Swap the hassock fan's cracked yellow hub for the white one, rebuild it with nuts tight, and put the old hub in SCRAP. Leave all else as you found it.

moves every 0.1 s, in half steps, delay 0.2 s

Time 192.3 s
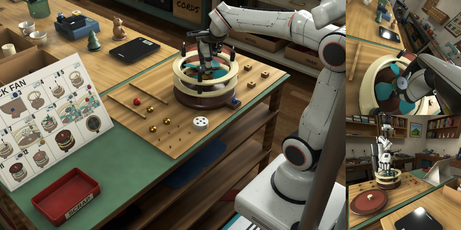C539 R527688561500600500480500598026t521534677i522600678m509562605r486557594l470555585e604610450

Rt501508499i501489498m500500495r500500496l501501496
Rm500500495r500500496l501501496
Ri501490498m500500495r500500496l501501496
Rm500500496r500500496
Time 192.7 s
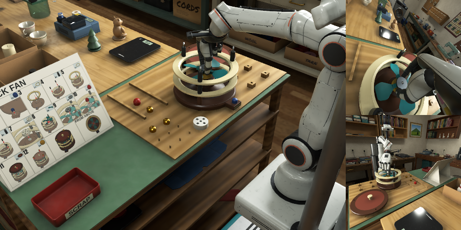C539 R526688561500600500480500598023t521535676i522598678m509562600r486557590l470556581e604610450

Rm500500496r500501496l501501497
R501494498m500500496r500501496l500501497
R501484498m500500496r499501496l500501497
R501476498m500500496r499501496l500501497
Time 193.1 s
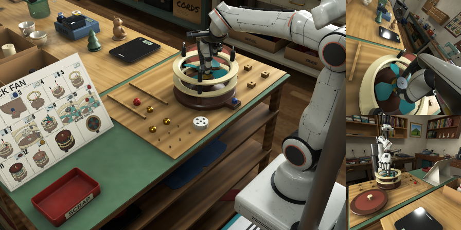C539 R526688561500600500480500598023t521535676i522598678m509562595r486558585l470558577e604610450

R502474499m500501496l500501497
R502464499
R501446498m500502498r500502498
R503426511t501508498i501492498
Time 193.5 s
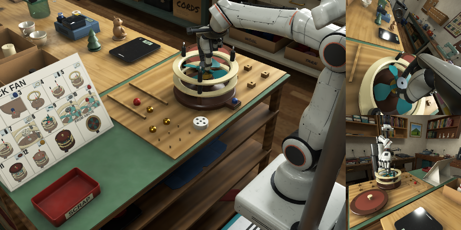C539 R527682561500600500480500598024t521535677i522597678m509563590r486558581l469559573e604610449

R506418535
R512430566r499502499
R516460594
R518490609
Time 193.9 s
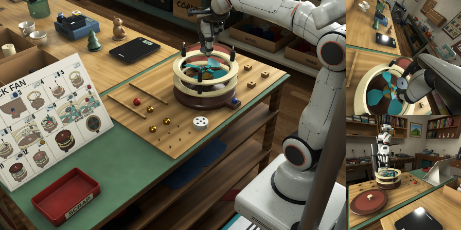C539 R528666568500600500480500598025t521534676i522597678m509564589r486560580l469559573e601610453

R520508612
R520522610
R521534608
R520546604
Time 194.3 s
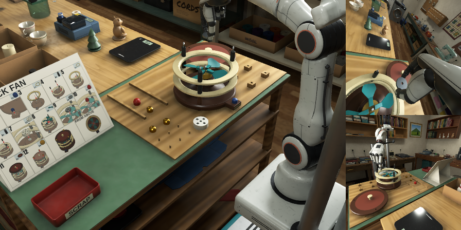C539 R532666592500600499480501598025t521534676i522597678m509564589r485561580l469559572e591611470

R517556599
R516564596
R515568592
R516564582
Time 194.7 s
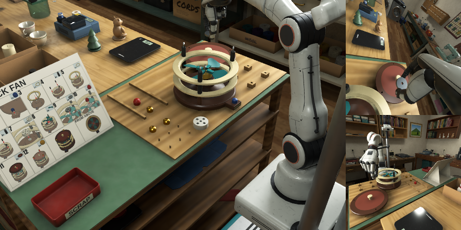C539 R535678614500600498480502598025t521534676i522597678m509564589r485561580l469559572e586617488

R513554564
R510538545
R505522524
R503510511
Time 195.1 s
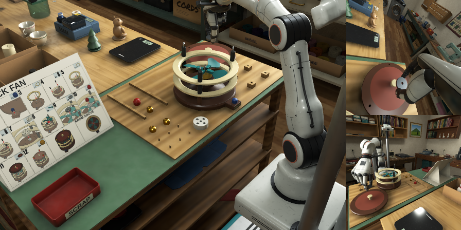C539 R538690629500600499480501598025t521534676i522597678m509564589r485561580l469559572e584624500

hold
hold
hold
hold
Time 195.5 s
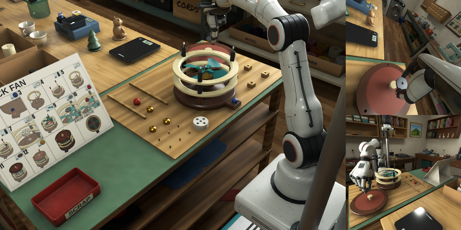C539 R538692631500600500480500598025t521534676i522597678m509564589r485561580l469559572e584624501

hold
hold
R501498496
hold
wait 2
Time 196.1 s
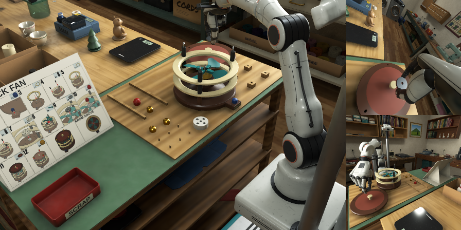C539 R538692630500600500480500598025t521534676i522597678m509564589r485561580l469559572e584624501

R494508498
R490522499
R488534499
R488536499
R490528499
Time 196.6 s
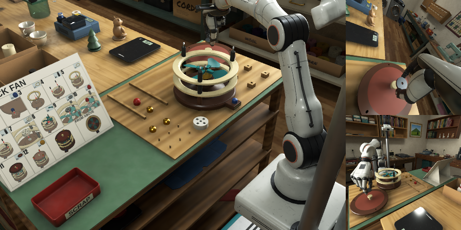C539 R536696631500600500480500598025t521534676i522597678m509564589r485561580l469559572e583625502

R496518499
R501508498
R501506498
hold
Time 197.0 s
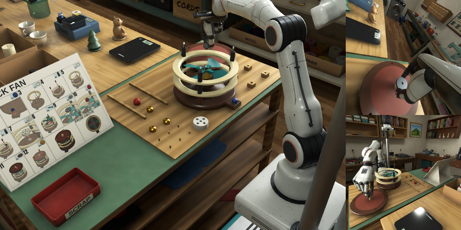C539 R535701631500600500480500598025t521534676i522597678m509564589r485561580l469559572e582625502

hold
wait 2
R501500498
R503502497
R503504497
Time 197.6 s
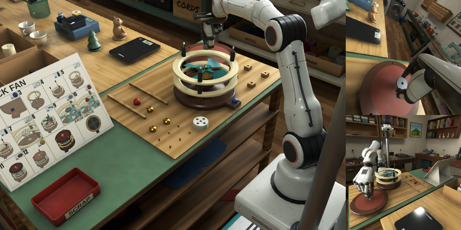C539 R535702631500600500480500598025t521534676i522597678m509564589r485561580l469559572e582625503

R501502498
R500504500
R501504498
R501504498
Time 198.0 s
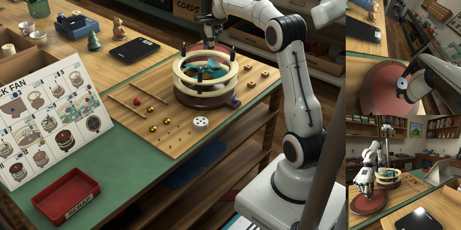C539 R535703631500600500480500598025t521534676i522597678m509564589r485561580l469559572e582625503

R501498498
hold
hold
hold
